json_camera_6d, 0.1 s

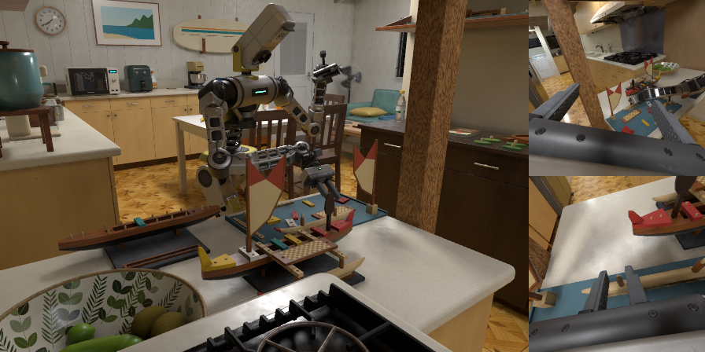R 226 71 1248, 46 75 -49, -83 16 -53, 26. L 282 -435 1645, 0 36 -93, -92 36 14, 110. Base. Camera 1276, 0 -96 -29
{"right": {"position": [0.226, 0.071, 1.248], "rotation": [0.315, -0.646, -0.696, -0.832, 0.164, -0.529], "gripper": 0.026}, "left": {"position": [0.282, -0.435, 1.645], "rotation": [-0.387, -0.861, -0.331, -0.922, 0.362, 0.137], "gripper": 0.110}, "base": [0.000, 0.000, 0.000]}

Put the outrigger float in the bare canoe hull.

{"right": {"position": [0.226, 0.075, 1.248], "rotation": [0.315, -0.645, -0.696, -0.832, 0.164, -0.530], "gripper": 0.026}, "left": {"position": [0.282, -0.435, 1.644], "rotation": [-0.387, -0.861, -0.331, -0.922, 0.362, 0.137], "gripper": 0.110}, "base": [0.000, 0.000, 0.000]}
